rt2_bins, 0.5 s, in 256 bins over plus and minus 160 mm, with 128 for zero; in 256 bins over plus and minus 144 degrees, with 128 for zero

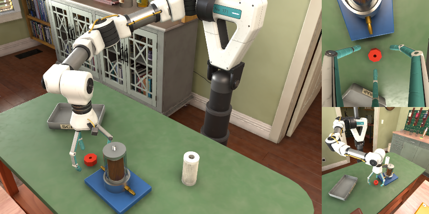R 645 -114 33, 0 0 -100, 76 -65 0, 103, tips 0 -58 200, 50 29 200, -50 29 199. Camera 1010 551 744, -61 -56 -56, -69 73 2

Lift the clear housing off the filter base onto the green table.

0 128 131 209 128 127 126 104 128 128 128 128 128 128 128 128 128
